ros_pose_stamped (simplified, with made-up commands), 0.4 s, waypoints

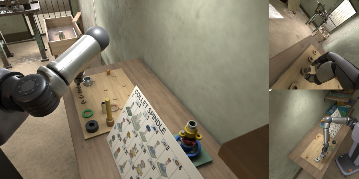R 513 -16 55, -1 0 -100, 84 54 0, 18, tips 12 18 105, 12 60 106, 6 37 62, -8 34 55. Base. Camera -279 -522 730, 76 17 -62, 21 -98 -1
pose: {position: {x: 0.5135, y: -0.0164, z: 0.0546}, orientation: {x: -0.481, y: -0.877, z: 0.001, w: 0.003}}
gripper: {position: 0.0175}
thumb: {thumb_x: 0.0121, thumb_y: 0.0182, thumb_z: 0.1047}
index: {index_x: 0.0123, index_y: 0.0600, index_z: 0.1059}
middle: {middle_x: 0.0056, middle_y: 0.0366, middle_z: 0.0618}
ring: {ring_x: -0.0085, ring_y: 0.0341, ring_z: 0.0553}
base: {forward: 0.0000, left: 0.0000, turn_left: 0.000}

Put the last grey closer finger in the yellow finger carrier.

pose: {position: {x: 0.5133, y: -0.0170, z: 0.0438}, orientation: {x: -0.481, y: -0.877, z: 0.000, w: 0.002}}
gripper: {position: 0.0176}
thumb: {thumb_x: 0.0122, thumb_y: 0.0183, thumb_z: 0.1047}
index: {index_x: 0.0122, index_y: 0.0601, index_z: 0.1059}
middle: {middle_x: 0.0056, middle_y: 0.0367, middle_z: 0.0620}
ring: {ring_x: -0.0085, ring_y: 0.0341, ring_z: 0.0554}
base: {forward: -0.0001, left: 0.0000, turn_left: 0.000}
